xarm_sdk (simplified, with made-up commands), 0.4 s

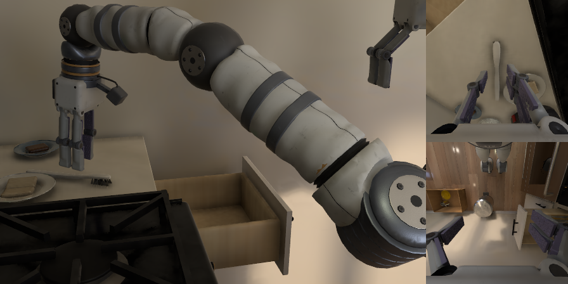R 280 30 1109, 0 0 -100, 0 100 0, 120. L 449 581 969, 6 11 -99, -86 50 0, 39. Camera -342 511 1258, 92 -21 -33, -22 -97 0
right.set_servo_cartesian([279.8, 29.8, 1108.6, 180.0, 0.1, 180.0])
right.set_gripper_position(850)
left.set_servo_cartesian([448.6, 580.5, 969.3, -180.0, 7.2, -120.2])
left.set_gripper_position(275)

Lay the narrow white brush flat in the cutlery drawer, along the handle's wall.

right.set_servo_cartesian([279.8, 29.6, 1108.6, 180.0, 0.1, 180.0])
left.set_servo_cartesian([450.6, 583.4, 941.3, -180.2, 6.3, -120.1])
left.set_gripper_position(242)
